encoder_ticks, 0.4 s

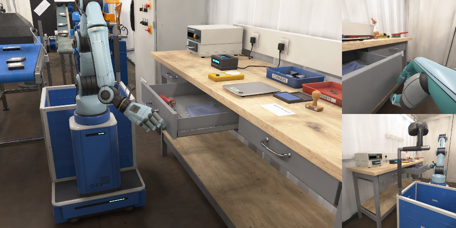R joints -7 13 16 129 122 49 -115, 759 248 756, -2 66 -75, 92 30 24, 21, tips 18 29 148, 18 82 150, 8 52 89, -12 48 79, -26 47 71. Camera 1984 -120 1301, -88 30 -36, 32 95 0
1972,2191,2227,3519,3433,2603,740,21,18,29,148,18,82,150,8,52,89,-12,48,79,-26,47,71

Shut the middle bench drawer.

1865,2203,2244,3485,3545,2583,729,20,18,29,148,18,82,150,8,51,88,-11,48,79,-25,47,70
